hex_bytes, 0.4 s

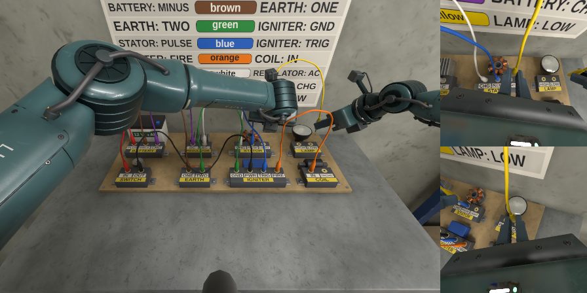R 299 348 515, -34 73 59, 85 -2 52, 10. L 140 338 514, 12 71 70, 98 3 -20, 10. Base. Head 0 40. Camera 468, 0 64 76, 100 0 0

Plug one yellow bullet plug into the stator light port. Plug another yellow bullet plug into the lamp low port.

6C67FF95A80F867842FFF66181299D80A86B783FFF800800800800800
